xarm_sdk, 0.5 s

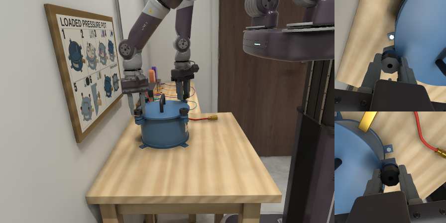R 394 -126 975, 0 0 -100, -71 -70 0, 31. L 567 46 978, 0 0 -100, -96 -29 0, 31. Base. Camera 396 799 1243, 8 -94 -34, -100 -6 -7
right.set_servo_cartesian([393.7, -126.0, 975.3, -179.8, 0.0, -45.2])
right.set_gripper_position(276)
left.set_servo_cartesian([567.4, 45.7, 978.2, 180.0, 0.0, -73.2])
left.set_gripper_position(276)
base.move(0.0, 0.0, 0.0)

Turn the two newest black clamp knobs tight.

right.set_servo_cartesian([394.8, -126.1, 977.4, -179.8, 0.0, -104.6])
right.set_gripper_position(1)
left.set_servo_cartesian([567.7, 45.6, 978.0, 180.4, 0.3, -133.5])
left.set_gripper_position(0)
